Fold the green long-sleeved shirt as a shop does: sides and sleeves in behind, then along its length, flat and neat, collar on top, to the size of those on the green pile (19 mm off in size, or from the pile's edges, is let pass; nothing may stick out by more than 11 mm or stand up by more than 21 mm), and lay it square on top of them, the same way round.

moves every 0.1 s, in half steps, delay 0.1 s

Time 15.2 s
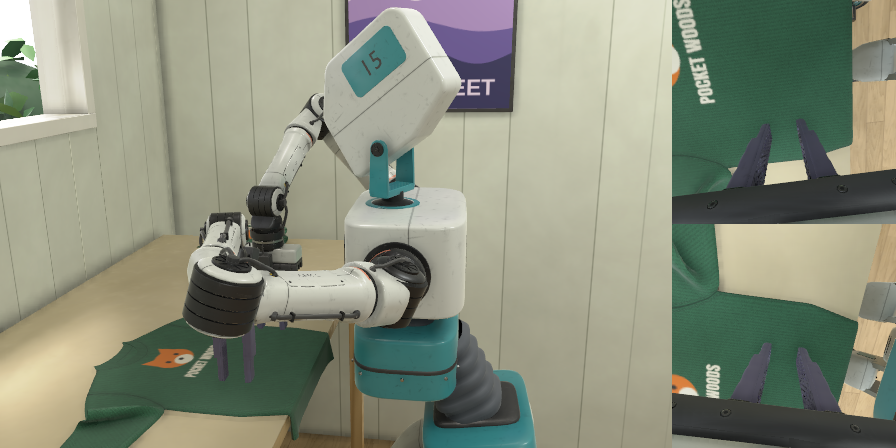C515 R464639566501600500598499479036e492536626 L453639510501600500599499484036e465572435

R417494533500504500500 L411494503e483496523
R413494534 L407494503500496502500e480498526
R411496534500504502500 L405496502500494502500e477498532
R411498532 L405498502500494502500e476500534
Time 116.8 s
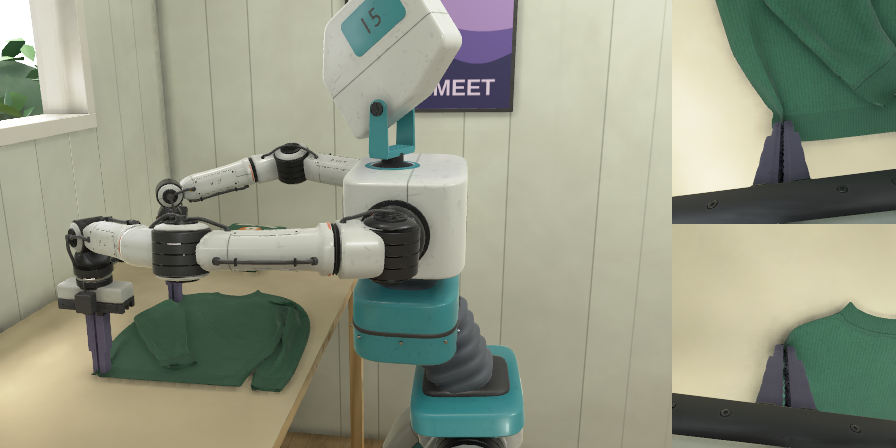C515 R401645625496600501597504475004e474565640 L387645534496600501598504481002e442571481

R505484503500498508500 L503484497502500509500
R507484504500498508500 L505486497503500507500
R507486504502498509500 L505488497501500506500
R509488504502498509500 L505488497500500508500
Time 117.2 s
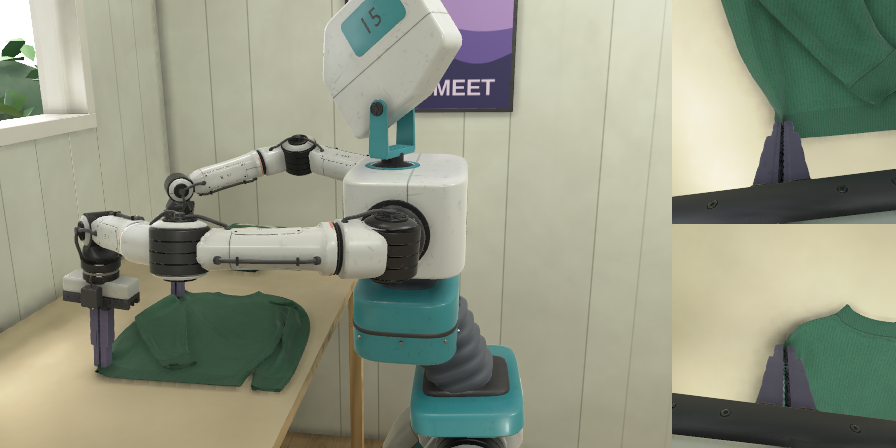C515 R402642626490599503597511476004e479561646 L388642533490599502598510482002e443569475

R510488502504498511500 L507490497503500513500
R510486502503498515500 L507490497504500517500
R512486503504498517500 L509492496504500517500
R516488503504498519500 L511492496503502517500
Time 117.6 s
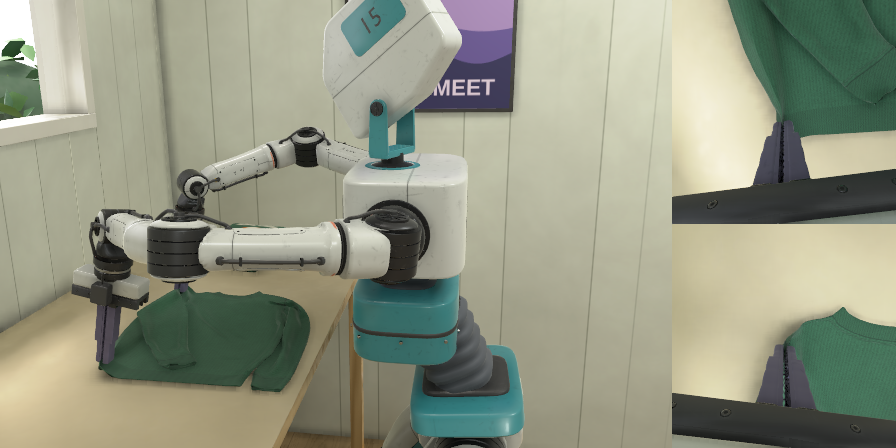C515 R404639626479598505595521478003e484557652 L389640533479598504596522482002e445567469

R518490502504498519500 L513492497502500519500
R520490502503498517500 L515492495504500519500
R520490502503498517500 L516494493504500517500
R520492500504498517500 L515496495503500517500e512490472
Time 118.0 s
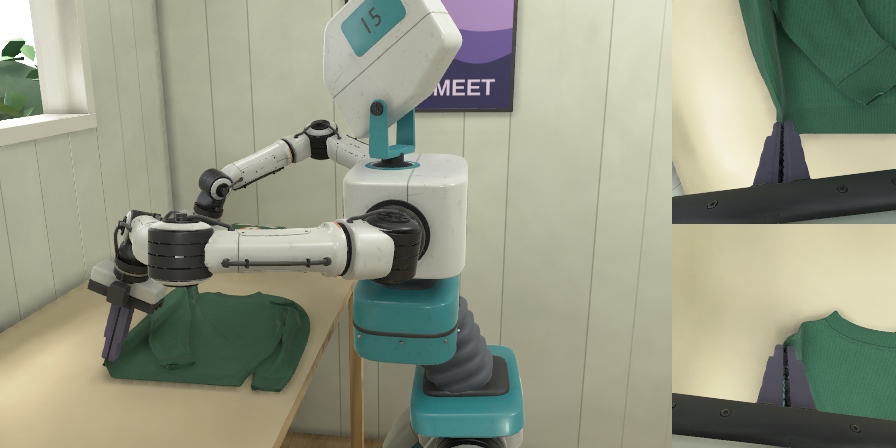C515 R408636627465594507591535480003e492553660 L392638532465593507592536482002e447566460

R514494501 L511496498502500511500
hold
R498500500500500500500
hold
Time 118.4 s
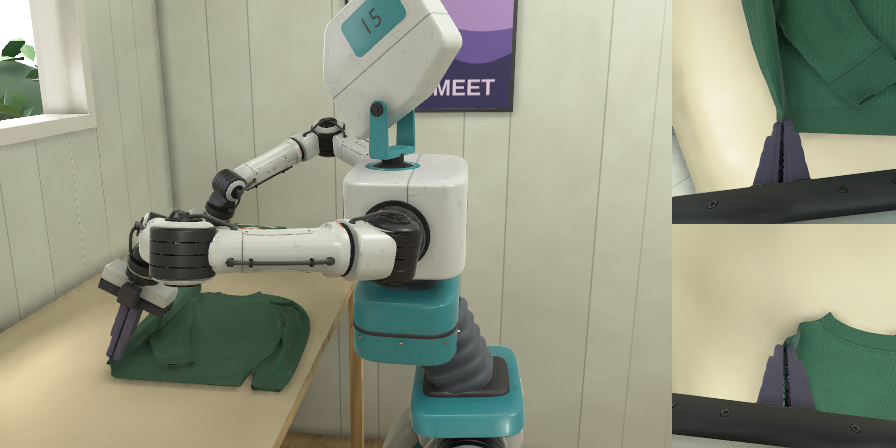C515 R410635627460591508589541482003e496552663 L394637531459591508589542483002e449564457

hold
hold
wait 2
R502500500502500502500 L500502498500500502500
R508500500502500509500 L507502497502500511500
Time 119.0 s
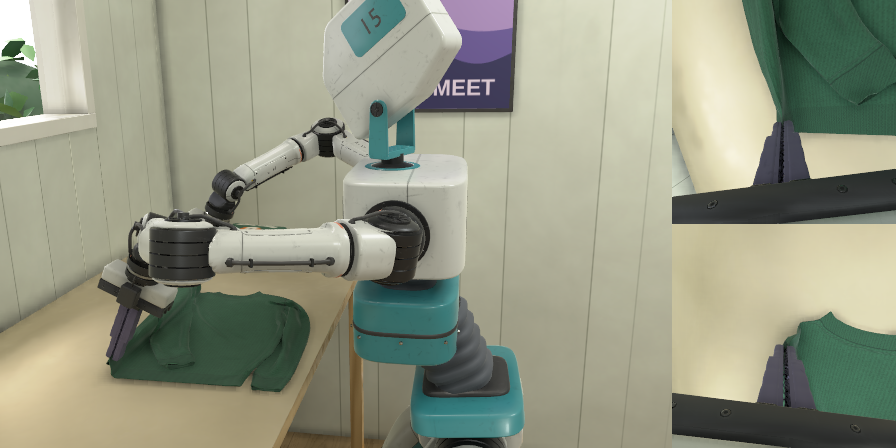C515 R410635627459591508589542482003e496552663 L394637531459591508589542483002e449564457

R516500499503500517500e523494515 L513502497503500517500
R521500498504498519500e528498520 L515502495502500519500
R519502498504498519500e526516524 L513502495504500519500
R515506499504500519500e523532525 L513504499504500519500
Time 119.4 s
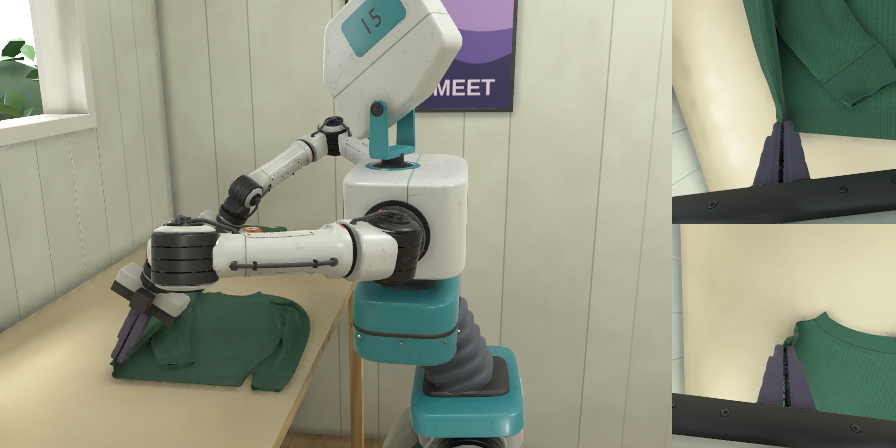C515 R413635626450586510584551483003e501552666 L396638531450586509584551483002e450565453

R513506499504500519500 L511506498504500519500
R512506501504498517500 L509506498503500517500
R510508500503500515500 L509506496503500515500
R508510500503500513500 L509510496501498513500
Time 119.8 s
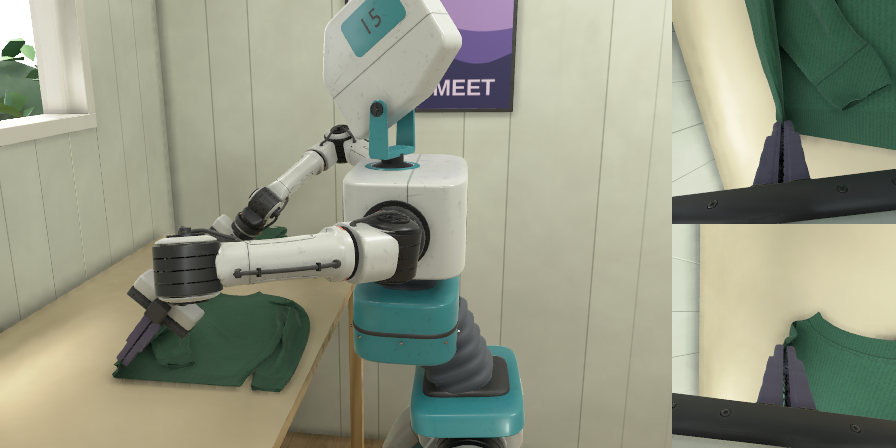C515 R416637626438577512576563486003e505558671 L399639530438578512576563485002e452568450

R508512500503500513500 L507512497501498513500
R508516500503500513500 L506514499501500515500
R506516499501500513500 L504512499503500513500
R502508500 L502508500503500507500
